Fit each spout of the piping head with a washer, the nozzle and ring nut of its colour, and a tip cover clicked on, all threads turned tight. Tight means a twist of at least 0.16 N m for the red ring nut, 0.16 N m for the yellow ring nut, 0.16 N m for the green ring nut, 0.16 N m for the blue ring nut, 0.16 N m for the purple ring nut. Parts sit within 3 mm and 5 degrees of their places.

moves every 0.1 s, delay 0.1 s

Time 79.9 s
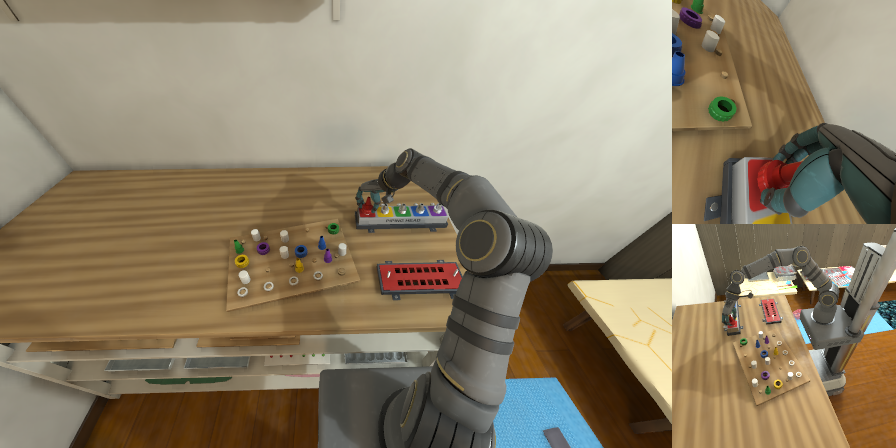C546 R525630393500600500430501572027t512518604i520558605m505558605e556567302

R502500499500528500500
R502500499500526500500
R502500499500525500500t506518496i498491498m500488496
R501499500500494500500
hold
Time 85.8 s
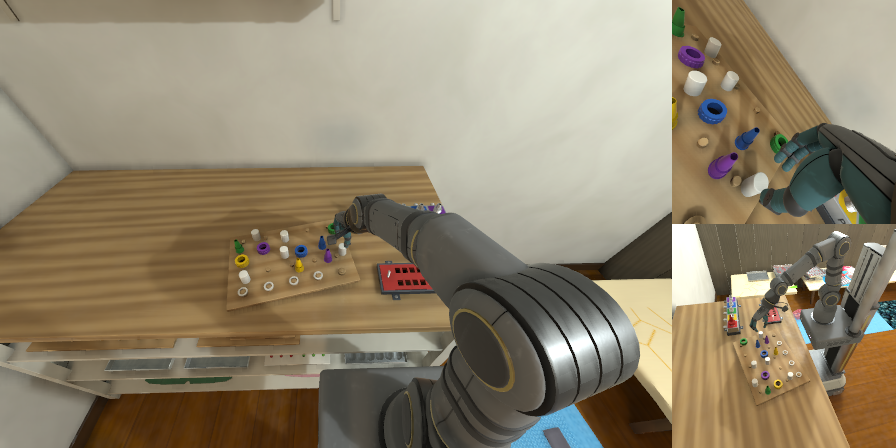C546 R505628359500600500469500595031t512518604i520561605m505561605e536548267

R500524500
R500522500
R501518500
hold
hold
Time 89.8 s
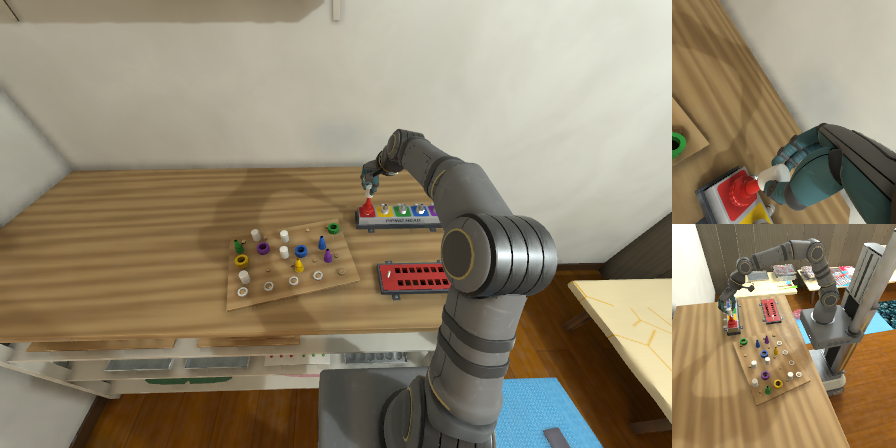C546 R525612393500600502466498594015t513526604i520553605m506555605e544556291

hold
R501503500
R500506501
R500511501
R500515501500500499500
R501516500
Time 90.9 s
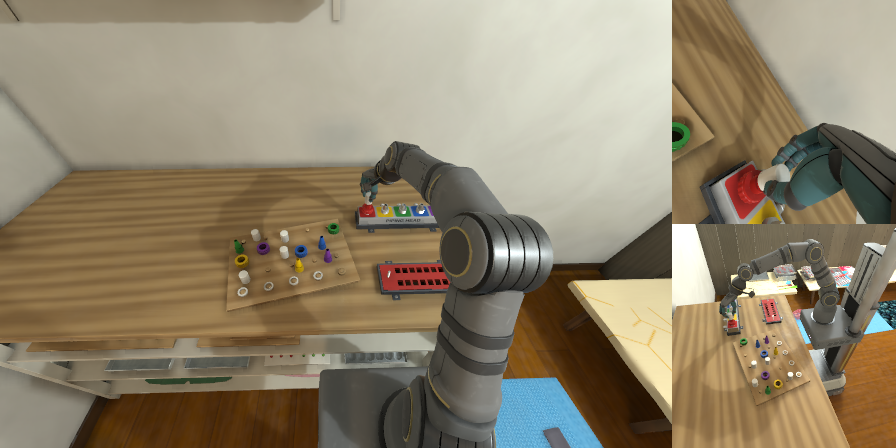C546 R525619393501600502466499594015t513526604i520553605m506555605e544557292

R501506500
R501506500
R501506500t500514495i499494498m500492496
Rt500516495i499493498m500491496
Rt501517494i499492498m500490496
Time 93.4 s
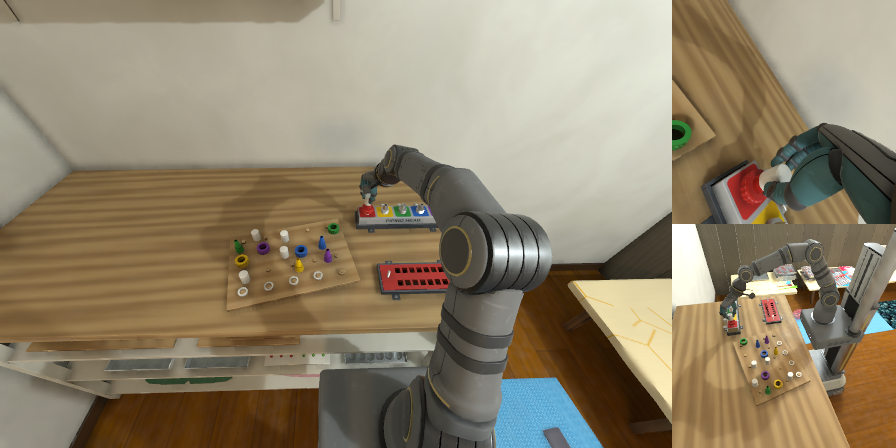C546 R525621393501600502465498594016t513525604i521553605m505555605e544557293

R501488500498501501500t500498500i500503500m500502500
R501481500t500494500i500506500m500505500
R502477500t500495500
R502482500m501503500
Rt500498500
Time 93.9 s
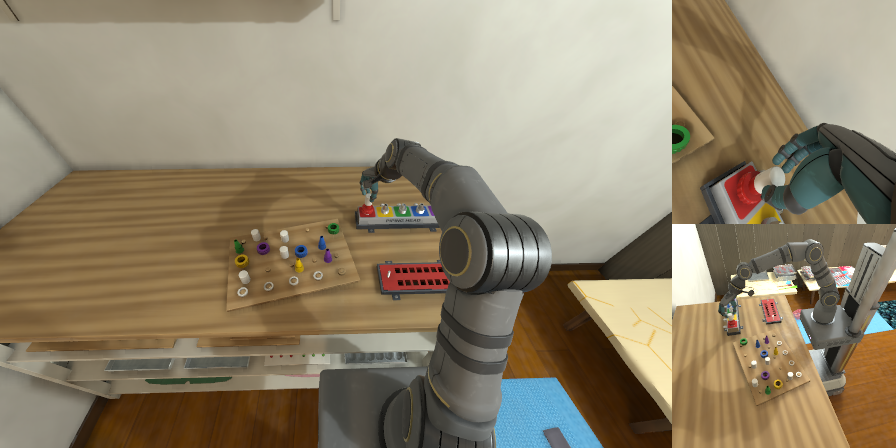C546 R525617393501600500466500594027t513520604i521558605m505560605e544557292

R501495500
Rt500503500i499497500m500498500
Rt500505500i499495500m500496500
hold
Rt500504500i500495500m500496500
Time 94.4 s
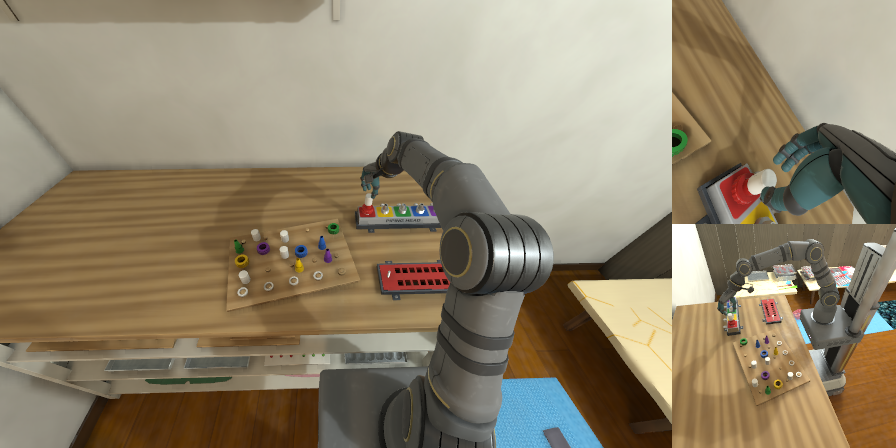C546 R526614393501600500466500594025t513520604i520558605m505559605e544557292

Rt500504500i500495500m500496500
Ri500495500m500496500
Rt500504500i500495500m500496500
Rt500504500i500495500m500496500
Rt500504500m500496500
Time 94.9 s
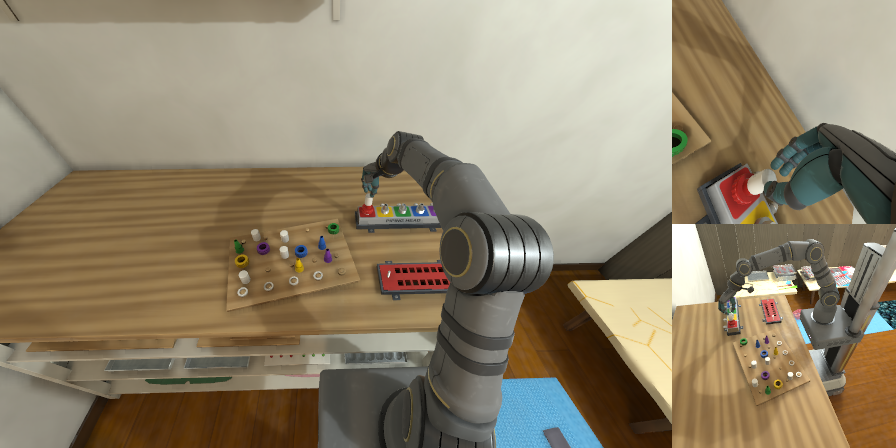C546 R526614393501600500466500594013t513526604i520551605m505553605e544557292

Rt500504500m500496500
Rt500502500m500498500
Rt500505498i500497499m500498499
Rt500501500i500499500m500499500
Rt500505498i500498499m500498499
Rt501510496i499495498m500495498
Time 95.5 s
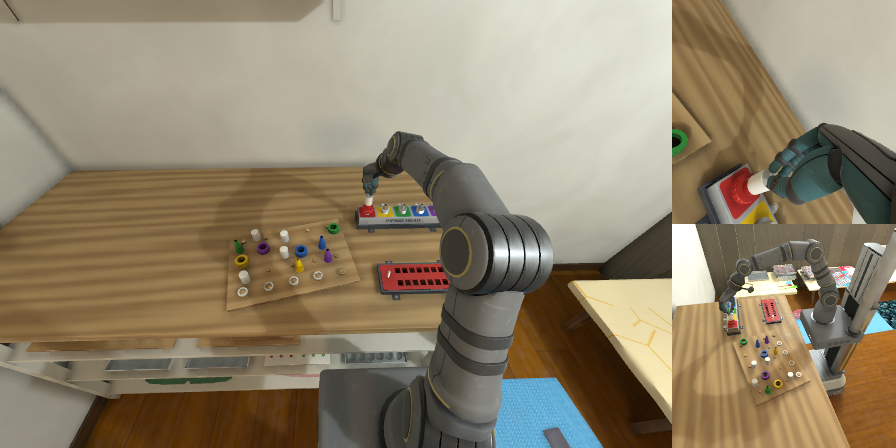C546 R526614393501600500466500594002t513532604i520546605m505548605e544557292

Rt502517492i498491496m499492496
Rt502515494
Rt501509497i499495498m500497499
Rt501500501i500499500m500501501
Rt500492503i500503501m501503502
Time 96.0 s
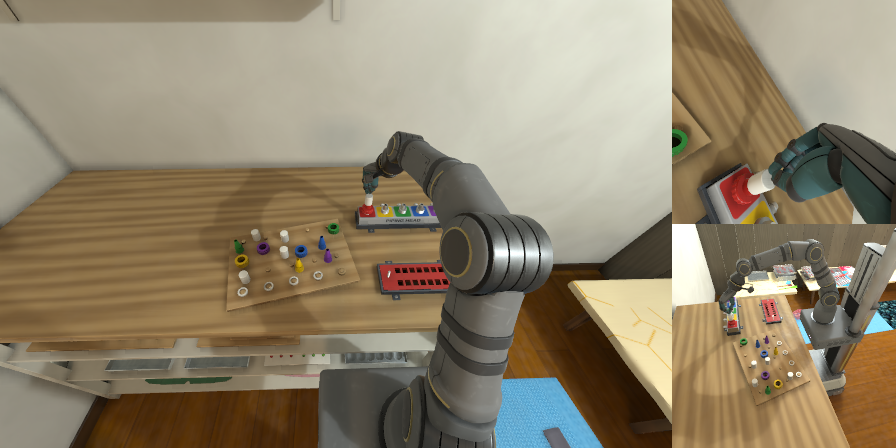C546 R526614393501600500466500594000t513539602i520544604m505544603e544557292

R500500501i501503501m500502502
R500503501i500502501
R500507501
R501509500
R501510500
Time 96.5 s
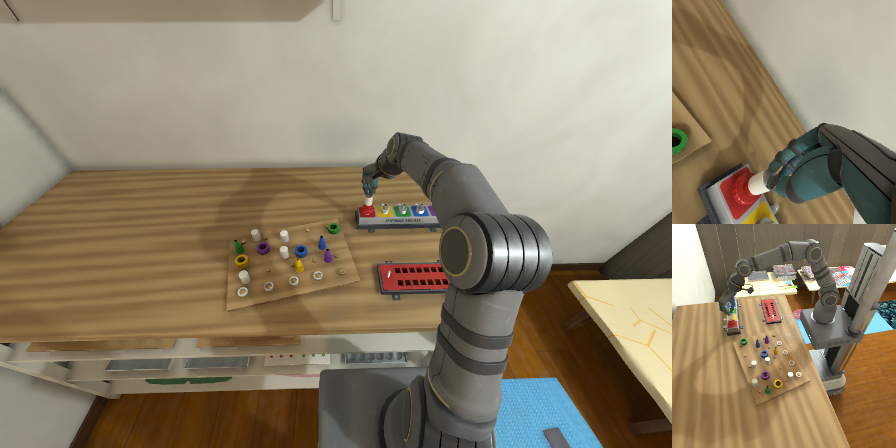C546 R526615393501600500466500594002t513532604i520547606m505546605e544557292

R501511500
R501514499
R501514499
hold
Rt500501500m500501500
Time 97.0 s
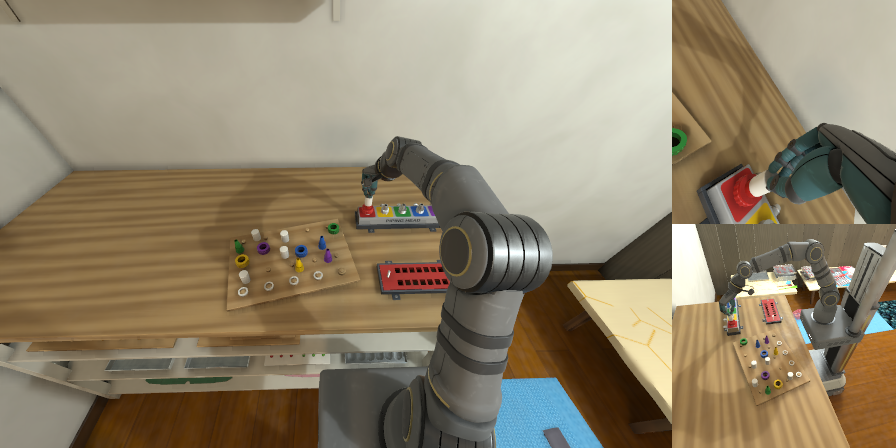C546 R525616394500600502466498594002t513531604i520546605m505546605e544557293

hold
hold
R502507500t500498500i501504499m500503500
R502502500t500497500i501505499
R502496500t500495500i501508499m500505500
R501491499t500494500m500505501
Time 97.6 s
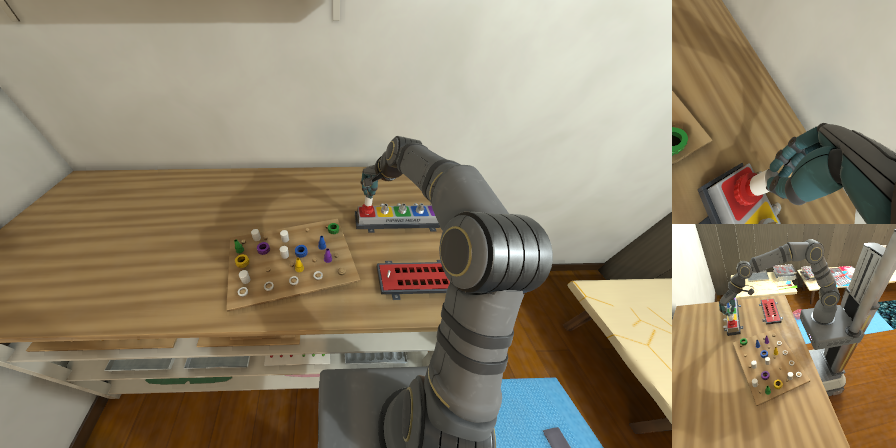C546 R525616394500600501466499594004t512531604i520548604m505548604e544557293

R498488495t501488500i500511500m500511501
R494488489t500488500i499510501m500512501
R486495479t500491500i499507501m500509500
R478502468t500496500
R470509456500501500500
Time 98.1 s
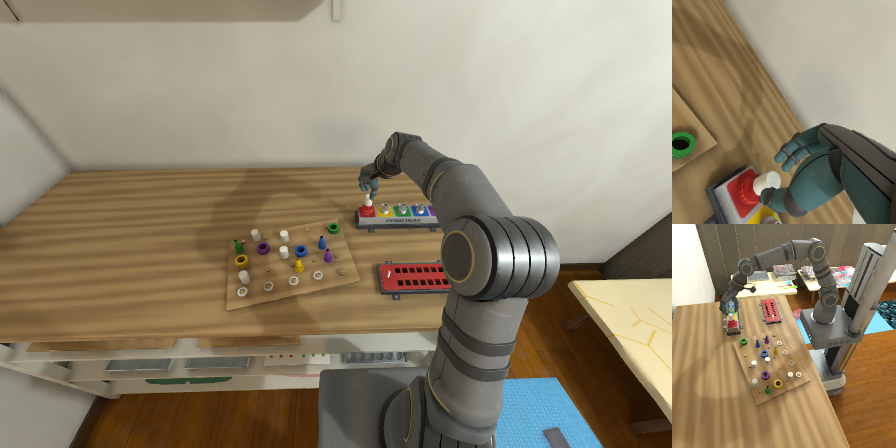C546 R523613390501600500466500594031t513517604i520562605m505561605e543555290

R465514447
R462516441
R460518439499501500500
R459518438
R459519438499501500500
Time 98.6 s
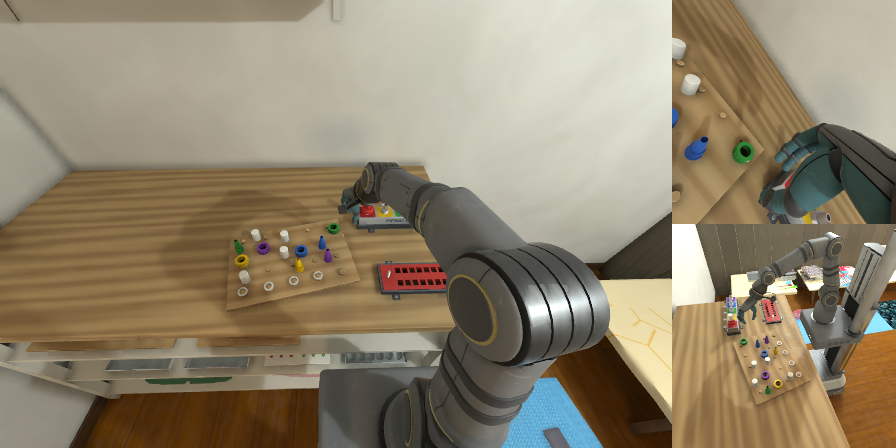C546 R509619369501600501467500594032t513517604i520562605m505562605e538549274

R460518439500501500500
R462518441
R466516448500501500500
R471514455499501500500
R478510467
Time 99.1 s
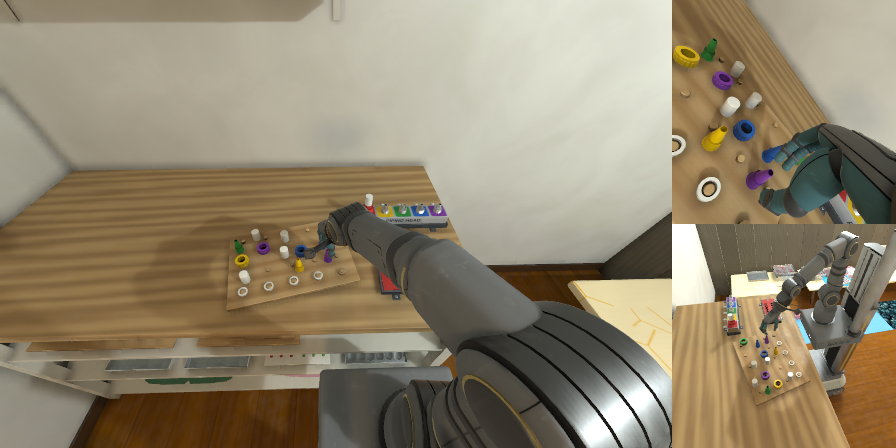C546 R494625347501600501469499595032t513517604i520562605m505562605e535548258

R484508476
R491504486
hold
hold
hold
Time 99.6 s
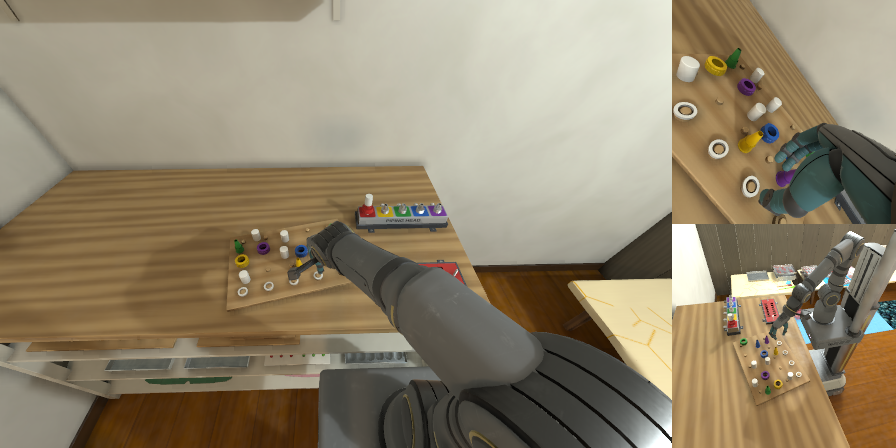C546 R489628339501600500469500595032t513517604i520562605m505562605e534548252

hold
R500509501
R500518501
R500527501
R501531501
R501528500
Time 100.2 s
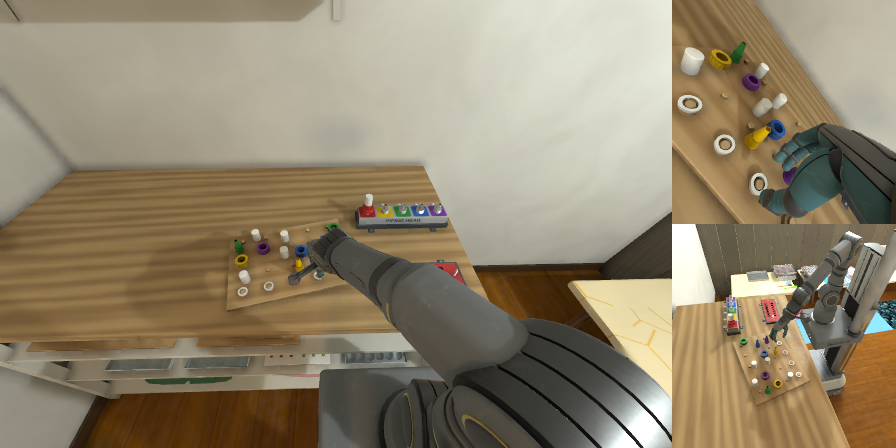C546 R489633339501600500469500595032t513517604i520562605m505562605e533548255

R501523500500500501500
hold
R500507500
hold
Rt500503500i500498500m500498500
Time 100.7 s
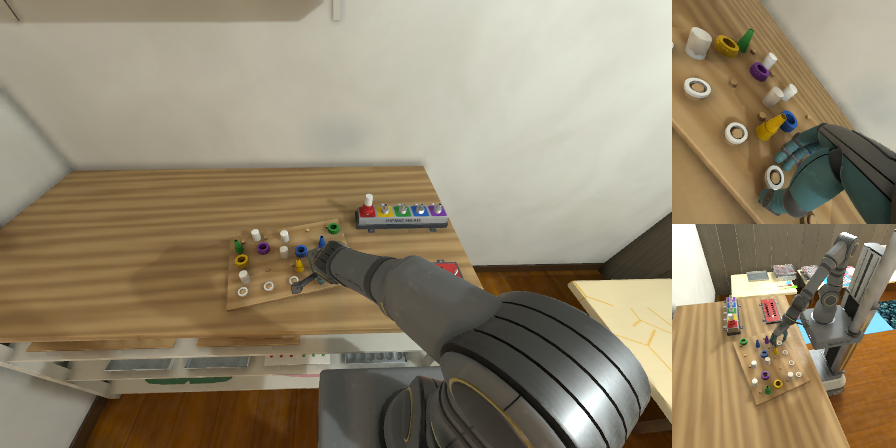C546 R489640339500600500469500595032t513517604i520562605m505562605e532548260

Rt500505500i500496500m500495500
Ri500496500
Rt500504500i500496500m500495500
Rt500503500i500496500m500495500
Rt500503500i500496500m500495500
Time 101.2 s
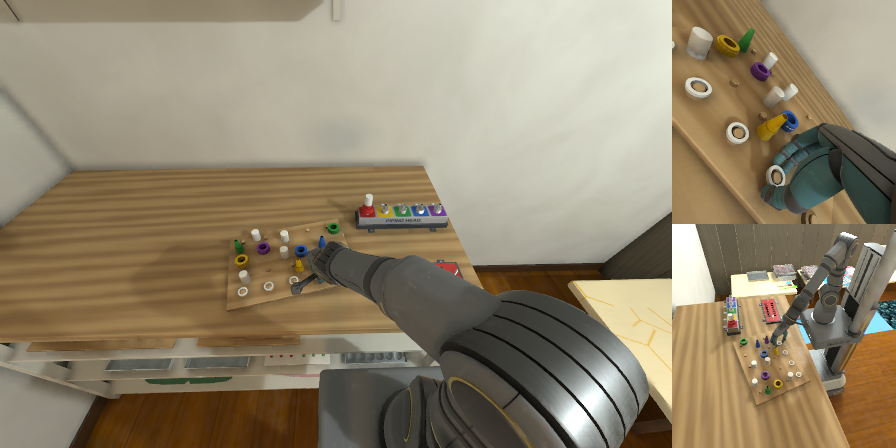C546 R488640339500600500469500595022t513522604i520557605m505556605e532548260

Rt500504500i500496500m500498500
Rt500499500i500496500m500501500
Rt500502500i500499500m500498500
Rt500506498i500498499m500496498
Rt501509498m500495498
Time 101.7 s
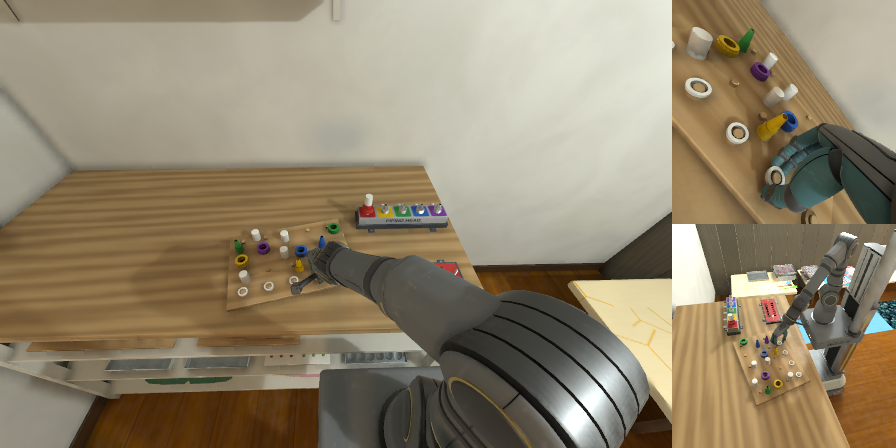C546 R488640339500600500469500595020t513522605i520554605m505554606e532548260

hold
Ri499497499m500496499
Ri499496499
Rt500508498
hold
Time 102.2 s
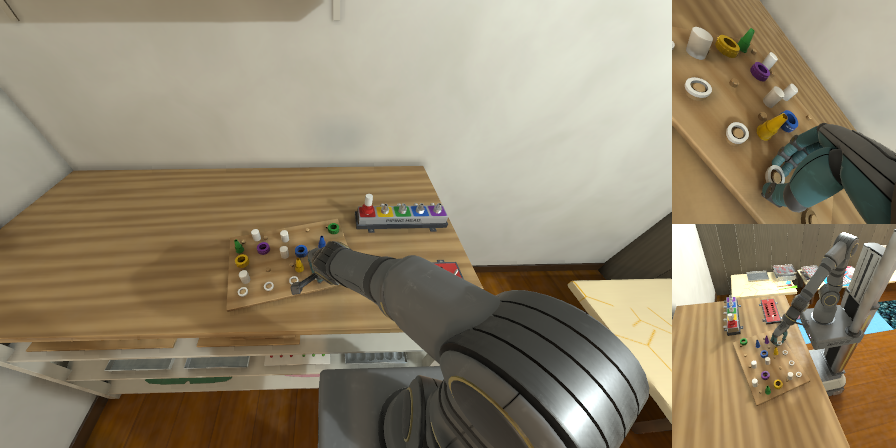C546 R489640339500600500469500595018t513523604i520554605m505554605e532548260

hold
R501491501
R502482502
R505470505
R510462511
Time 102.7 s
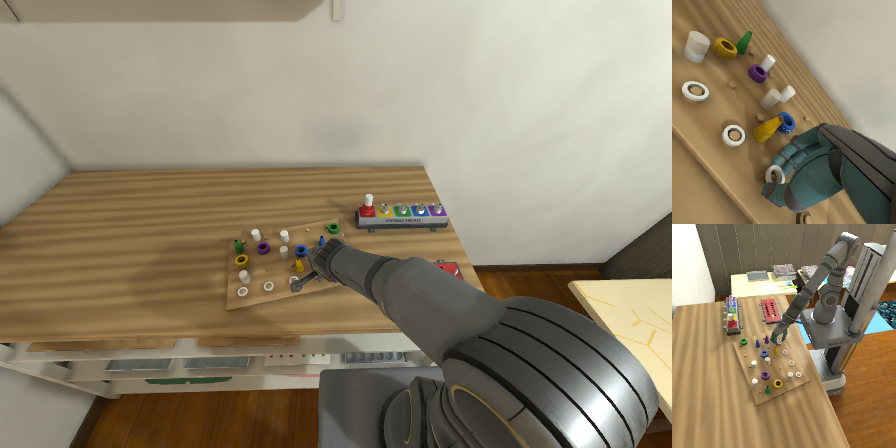C546 R489637339500600500469500595018t513524604i520554605m505554605e533548259

R522461524
R534465537500500500500
R544472548
R549478553500501500500
R552481556t499508498m500495498
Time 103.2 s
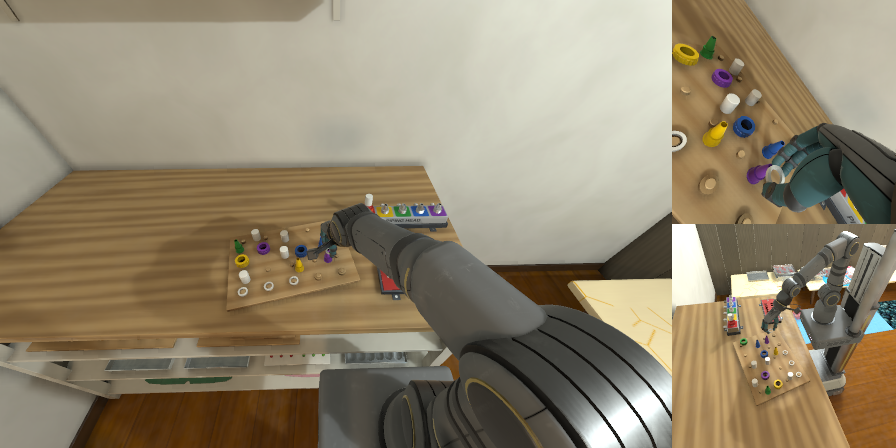C546 R499624350500600500469500595018t513524604i520554605m505554605e535548257

R553483557t499509498i500496499
R554484557t500511497i499495499m500494498
R554484557
R554485557
R553485557501501500500
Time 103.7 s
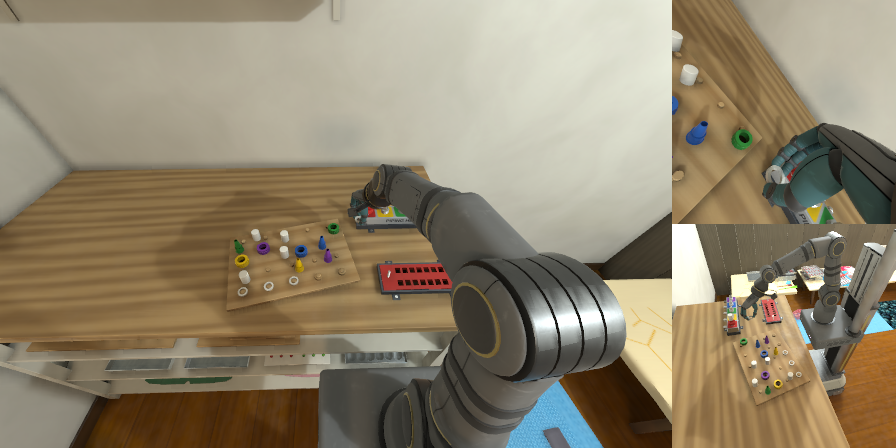C546 R519618372500600500470500595017t513524604i520554605m505554605e538549271

R553489556
R549495553
R540509542
R528522529
R515528516
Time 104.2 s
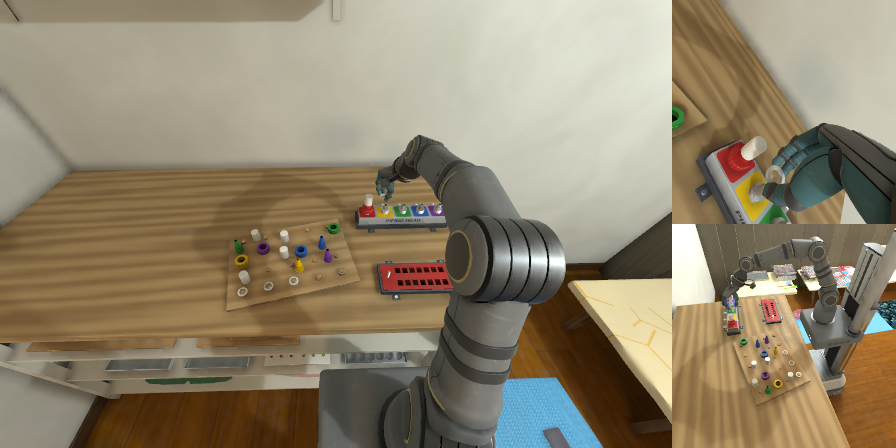C546 R537616391500600500471500596017t513524604i520554605m505554605e543555289

R507525507
R502517502501500499500
hold
hold
hold
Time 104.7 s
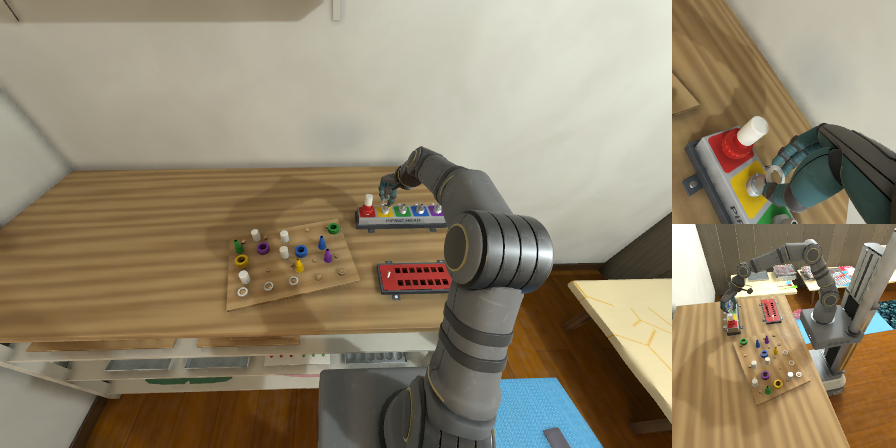C546 R539623394501600501471499596017t513524604i520554605m505554605e545558293

hold
R501500500
R501502500
R501505500
R500507500501501501500
R500508500
R500507500
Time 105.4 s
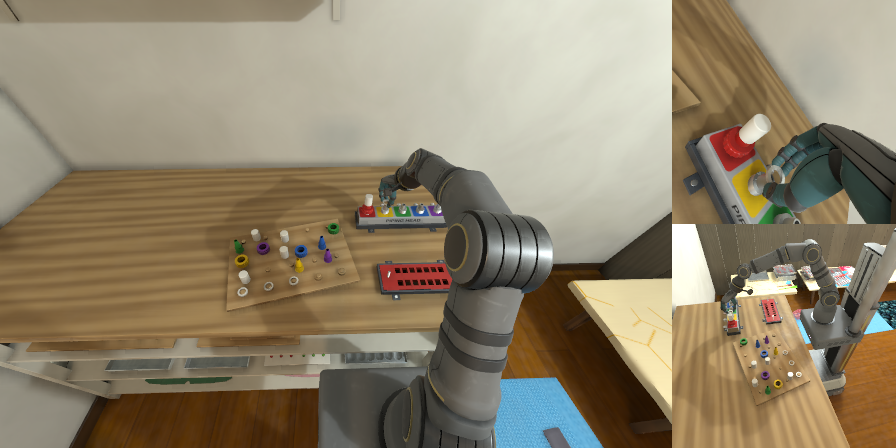C546 R539625394501600501471499596017t513524604i520554605m505554605e546558293

R501507500
R501507500
R501507500
R501507500
R500507500
